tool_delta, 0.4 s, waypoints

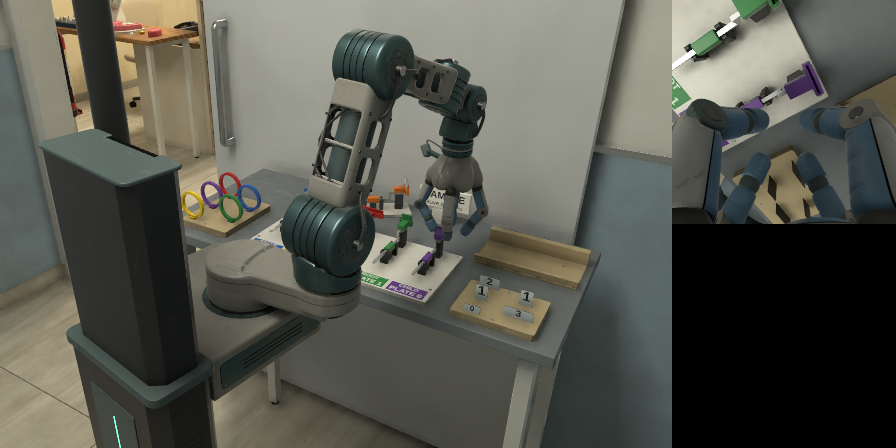R 239 573 1123, 0 100 0, 96 0 -28, 45, tips 0 -32 158, 32 0 158, 0 32 157, -32 0 158. Base. Camera 682, 0 45 89, 100 -1 0

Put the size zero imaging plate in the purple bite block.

R501501500500500500599t500443502i583500488m500557501r417500487 B500500500
